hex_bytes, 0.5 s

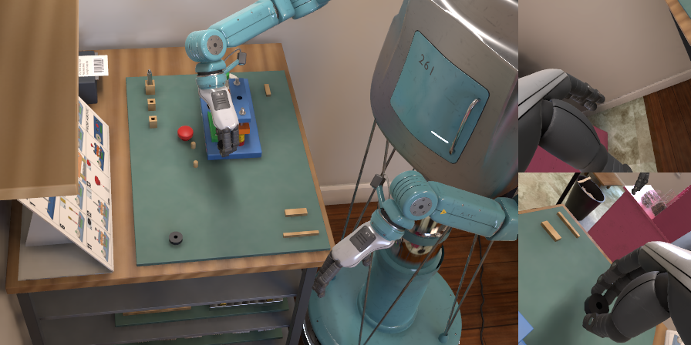R 20 1202 1109, 0 100 -3, 34 -3 -94, 21, tips 16 28 124, 24 64 125, 6 65 125. L 257 1184 770, 0 100 0, 84 0 55, 96, tips 15 12 123, 21 -106 124, 4 -106 125. Base. Camera 2105, 6 76 65, 100 -8 0

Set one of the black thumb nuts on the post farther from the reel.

AD951155C7F880963EEF4800800800800800800800800800800800800800800800000800800800800800800800800800800800800
